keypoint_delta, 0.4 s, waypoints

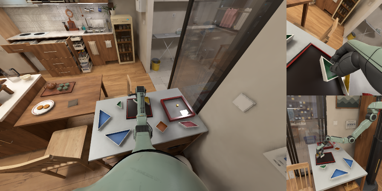R -53 771 683, 1 100 -3, -10 3 99, 0, tips 20 47 148, 30 64 149, 8 64 150, -13 51 68. Base. Camera 848, 0 72 69, 100 0 0

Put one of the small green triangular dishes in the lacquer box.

R500521502502499497500500497t502518493i498490496m499490495r500500500 B500500500
